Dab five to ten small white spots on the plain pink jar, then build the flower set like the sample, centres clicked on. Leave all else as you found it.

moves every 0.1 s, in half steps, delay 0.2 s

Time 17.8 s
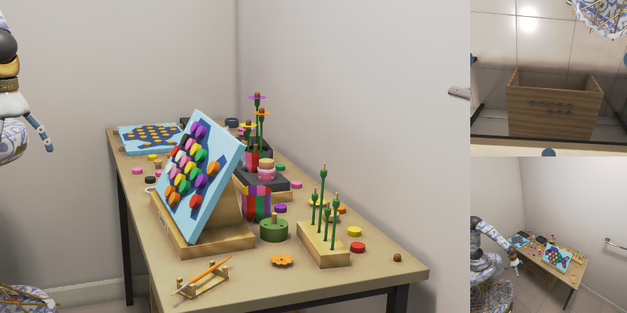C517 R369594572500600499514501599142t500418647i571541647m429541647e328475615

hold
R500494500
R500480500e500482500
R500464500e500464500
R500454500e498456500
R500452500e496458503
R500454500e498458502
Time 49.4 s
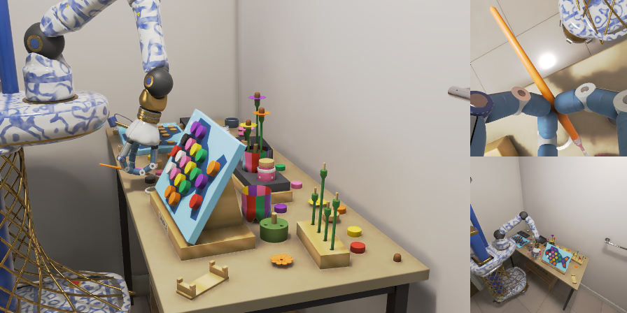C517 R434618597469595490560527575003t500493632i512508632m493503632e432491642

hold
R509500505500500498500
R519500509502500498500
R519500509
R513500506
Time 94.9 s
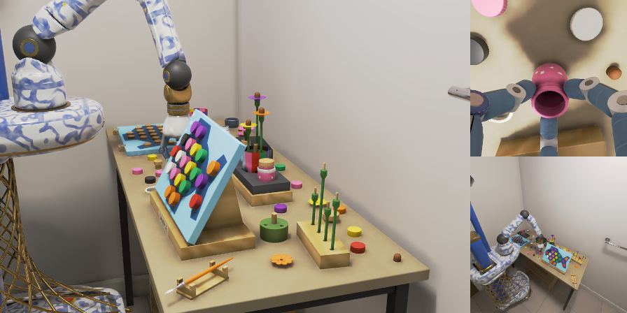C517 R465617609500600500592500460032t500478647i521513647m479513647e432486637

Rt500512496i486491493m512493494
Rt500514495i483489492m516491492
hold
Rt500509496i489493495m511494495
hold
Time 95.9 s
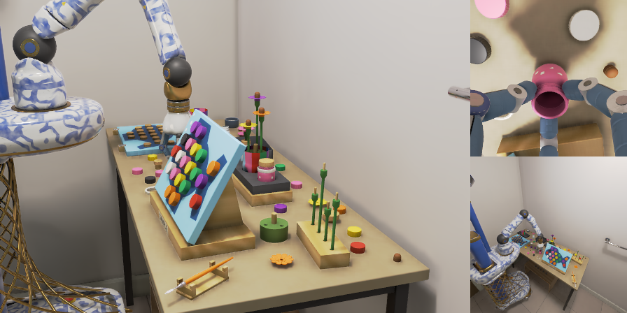C517 R465614609500600500592500460029t500479646i520512646m480512646e431484637

R504476604500498502500t500511496i486492494m513492494
R505488608t500512495i485491493m515491493
R507494610t500513494i484491492m516491492
R507496610
R505496610e477508566
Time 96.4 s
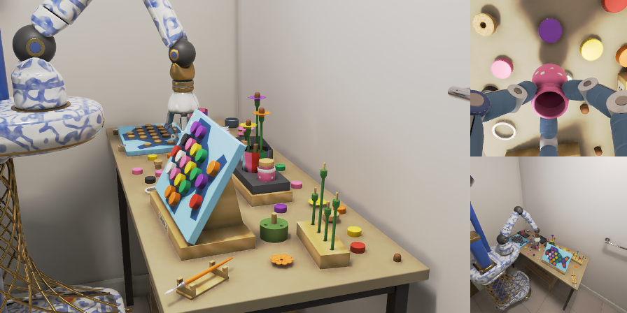C517 R467606634500600500592500461029t500479646i520512646m480512646e423478652

R505494612500498500500
R507494608
R507496608
R505496610502498502500
R507496608
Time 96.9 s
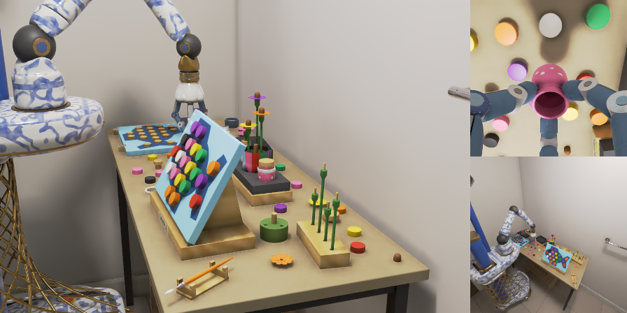C517 R469605665500600500592500461029t500480646i520512646m480512646e416481670

R507494608
R505494608
R507494610
R507496610
R507496608e488540546
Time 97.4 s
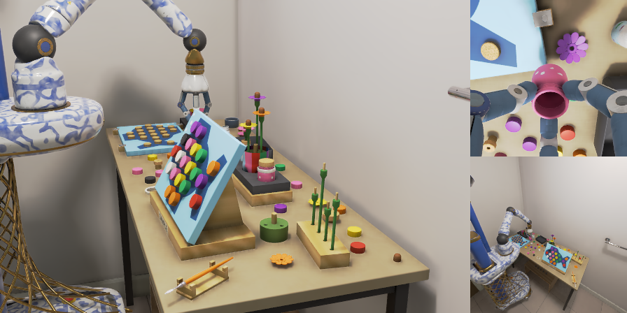C517 R471604698499600500593501462029t500480646i520512646m480512646e410488686

R507496608502498500500
R507496608
R506496604
R505496582
R504496558
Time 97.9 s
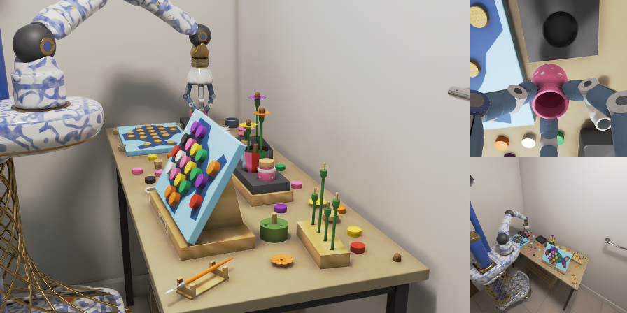C517 R472603725499600500593501463029t500480646i520512646m480512646e409498695

R502496530
R501498510
hold
hold
hold
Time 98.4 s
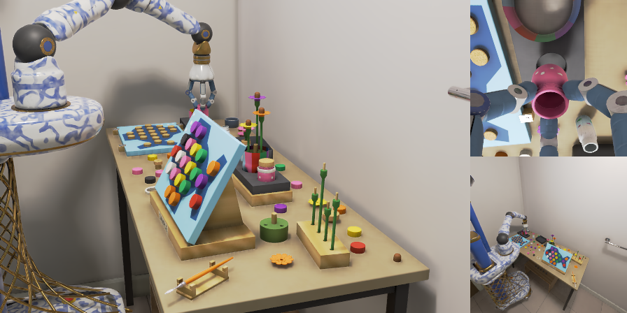C517 R473602736499600501593501463029t500480646i520512646m480512646e409506699

hold
R502498498
hold
hold
hold
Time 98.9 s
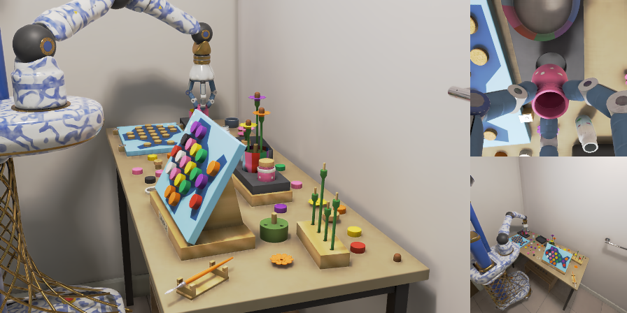C517 R473602736499600501593501463029t500480646i520512646m480512646e410505699

R500518500t500512495i484490492
R500536502500500498500
R500538502
R498526502500498498500
R500520500
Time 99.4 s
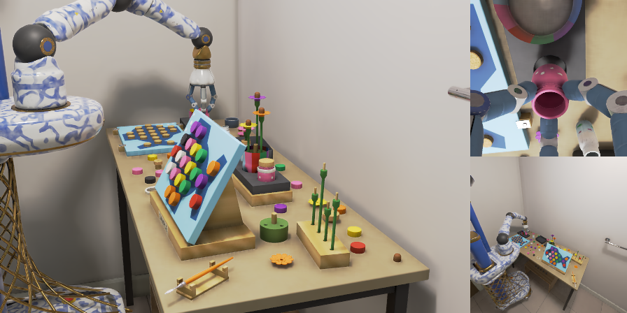C517 R473608736500600501593501463029t500479646i520512646m480512646e410509700

R500518500t500508497i489493495m511494495
R500518500
R500518500
R500518500
R500518498
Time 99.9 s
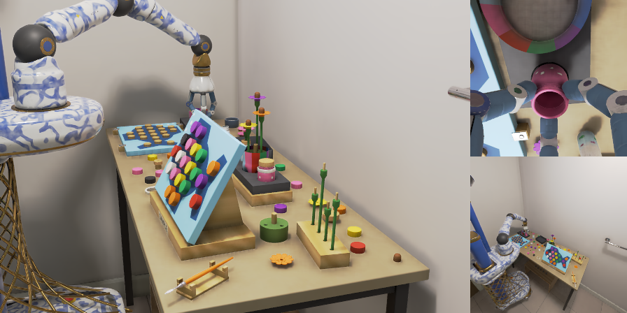C517 R473613737500600501593500464029t500479646i520511646m480512646e411511700

R500510498
hold
R500500500
hold
hold
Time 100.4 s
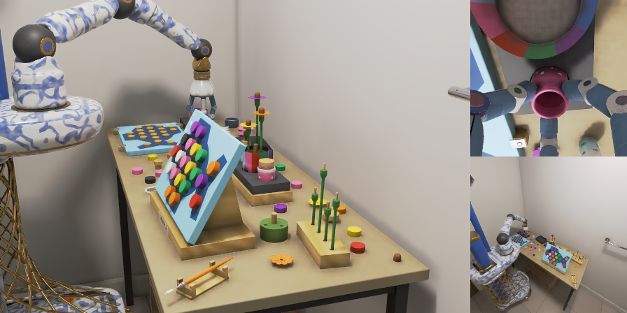C517 R473616737500600501593500464029t500479646i520511646m480512646e412513701

hold
hold
hold
hold
Rt500504499i494497498m506497498
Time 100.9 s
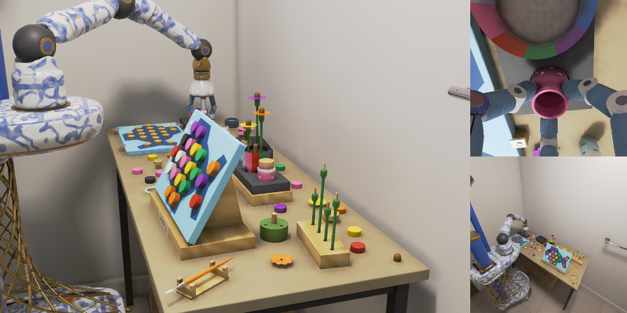C517 R473616737500600501593500464029t500479646i520511646m480512646e412513701

Rt500499500i499500500m501500500
Ri501500500m499500500
Rt500498500i501501500m499501500
Rt500498500i502501500m498501500
Rt500497500i502501500m498501500
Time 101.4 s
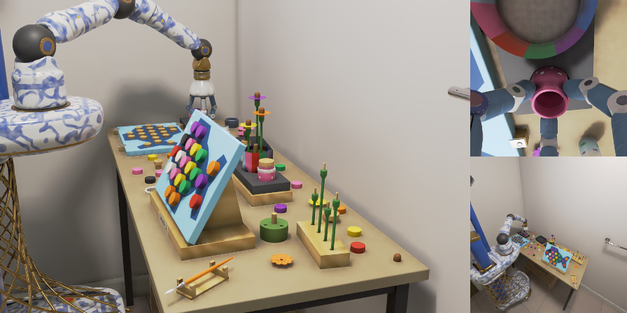C517 R473616737500600501593500464032t500477647i521512647m479513646e412513701

Ri503502500m497502500
Rt500497500i502501500m498501500
R500500500m499500500
hold
Rt500499500
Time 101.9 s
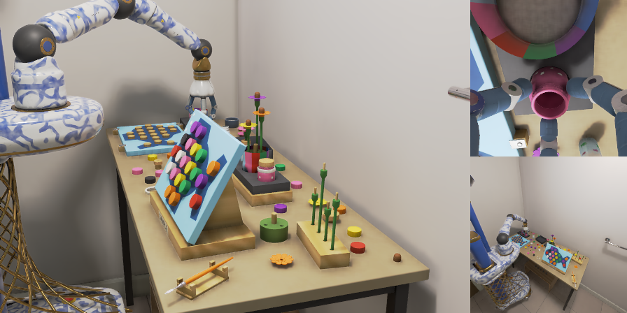C517 R473616737500600501593500464040t500473647i524514647m476514646e412513701

hold
hold
R500476498
R497454492500502500500t500498500i502501500m498501500
R493450463500506500500t500492500i507504500m494504500
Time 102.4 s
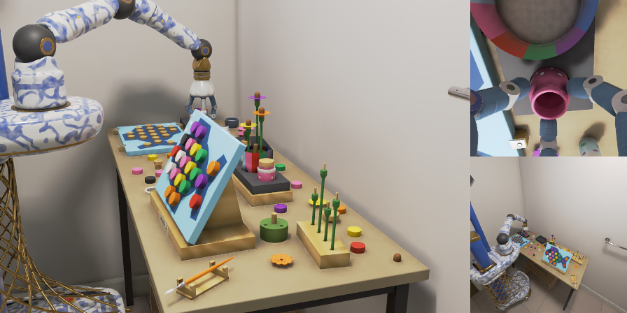C517 R473614736500600501593500464040t500472647i524514647m476514646e411512700

R488458431500508500500e475436483
R485474409500510500500e481438476
R484492399498512500500
R484504395498512500500
R484506395498512502500
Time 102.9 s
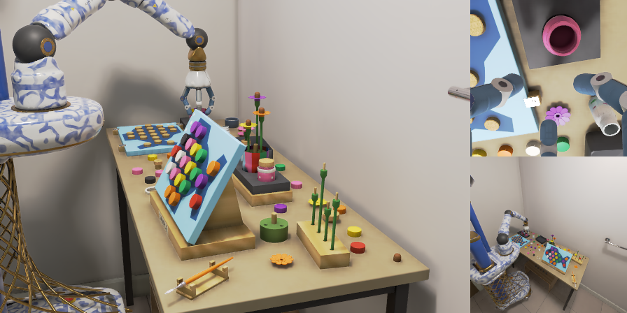C517 R471606721501600501590500457055t500465647i531518647m470518646e407499696

R482506396498512502500
R482506396498514500500
R484506395498514500500
R484508397498512500500
R484508395498512500500
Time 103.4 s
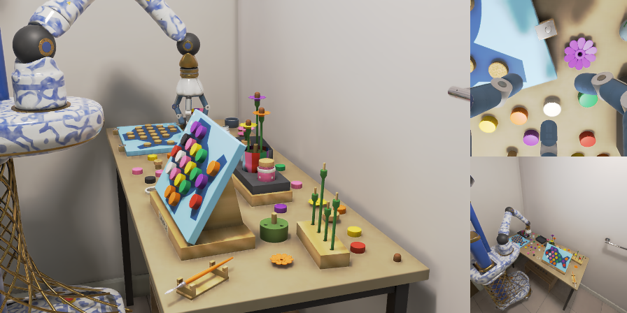C517 R465607689501600501584500446055t500464647i531518647m470518646e409486684

R484506397500512502500
R484506395500512502500
R484506395498512500500e522486457
R482506396498512500500e522490455
R482508398498512500500
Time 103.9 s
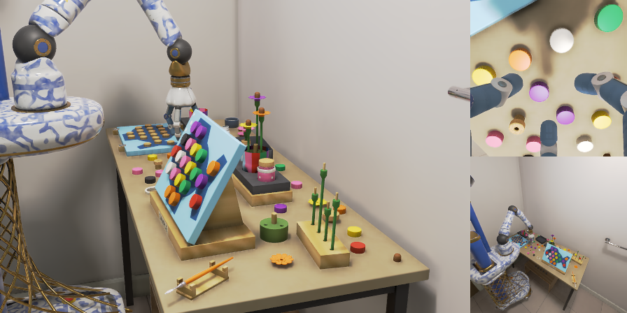C517 R461609663500600501578500438055t500464647i531518647m470518646e414481673

R484508397500512500500
R486506395500512500500
R484506397498512500500
R484508397498512500500
R484506397500512500500
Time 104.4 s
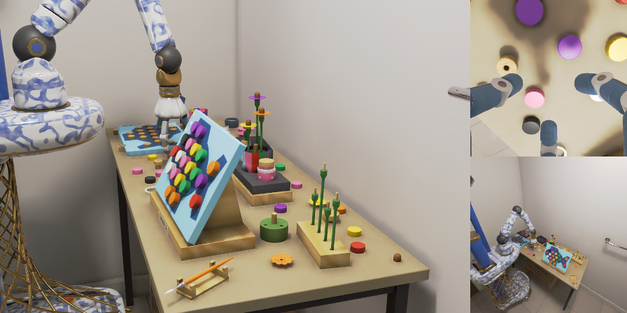C517 R456611635501600501571500429055t500464647i531518647m470518646e421478656

R484506395500514500500
R484506397498514500500
R485506403498512500500
R487506421498508500500
R490504443500506500500
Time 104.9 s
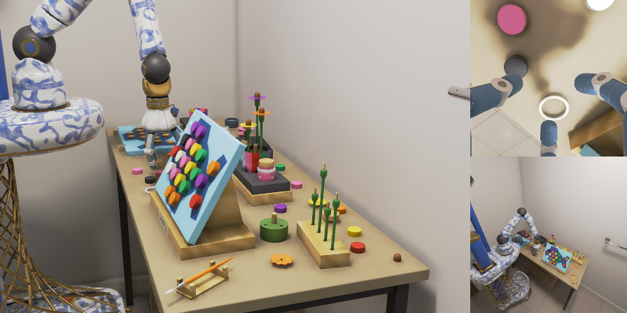C517 R451613604500600500561500420055t500464647i531518647m470518646e427479634

R496502472
R499500492
hold
hold
hold
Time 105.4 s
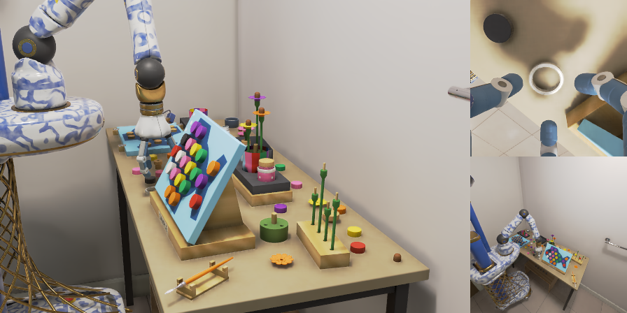C517 R450614596500600500558500419055t500464647i531518647m470518646e427480629

R496516499
R494534497
R493544495
R494544497
R496538499e520528483
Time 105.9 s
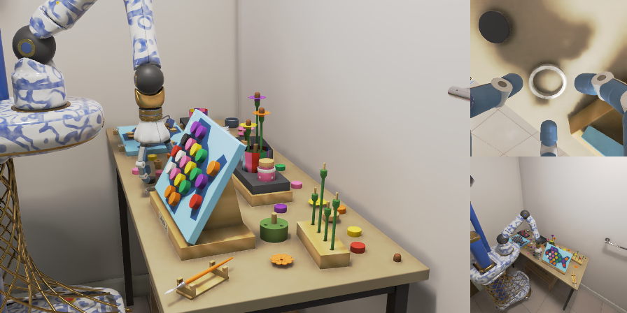C517 R449619596500600500558500419055t500464647i531518647m470518646e429482627

R500530498e517524490
R500518500e509512491
Re501502494
hold
hold
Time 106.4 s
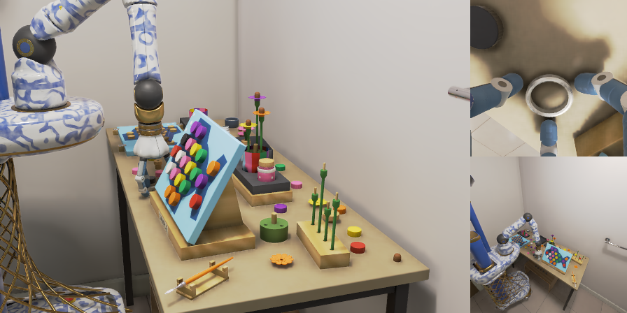C517 R448627595500600500558500419055t500464647i531518647m470518646e434489622

hold
R500502500t500504500i497498500m502499500
R500504500t500509500i492495500m507496500
Rt500504500i497499500m502499500
R500504500t500503499i494497499m505497499
